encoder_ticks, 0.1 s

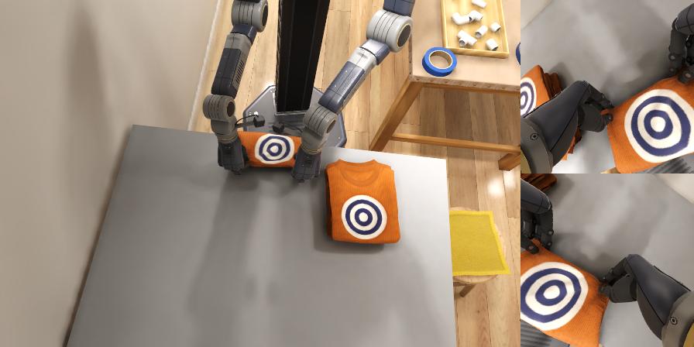R joints -20 6 41 75 12 -62 -11, 433 -239 806, -26 26 -93, 95 -13 -30, 0, tips 19 40 125, 22 55 127, 4 54 123, -12 46 122, -28 49 109. L joints -21 33 -31 44 12 -55 36, 467 -84 806, -35 -5 -94, -92 20 33, 0, tips 12 -40 123, 22 -55 127, 1 -56 126, -12 -47 122, -28 -49 109. Torso joints 744. Base. Camera 931 -215 1890, -39 2 -92, 7 100 -1
1817,2120,2510,2899,2182,1339,1925,0,19,40,125,22,55,127,4,54,123,-12,46,122,-28,49,109,1811,2422,1698,2545,2186,1420,2455,0,12,-40,123,22,-55,127,1,-56,126,-12,-47,122,-28,-49,109,744,0,0,2048

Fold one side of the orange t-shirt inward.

1849,2181,2518,2848,2144,1324,1900,0,22,85,97,17,24,111,5,45,119,-12,47,122,-28,49,109,1792,2475,1711,2460,2222,1441,2428,0,22,-81,98,19,-26,112,5,-42,118,-12,-48,122,-28,-50,109,744,0,0,2048
